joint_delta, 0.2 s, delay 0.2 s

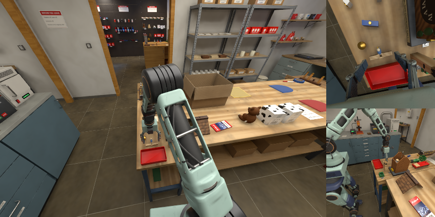R joints -23 43 -5 102 6 36 10, 503 164 58, 0 0 -100, 8 -100 0, 96. Torso joints 450. Base. Camera 6 127 738, 78 -8 -62, -10 -100 0

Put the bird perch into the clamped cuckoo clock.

R504529505497503473498511 B500500500
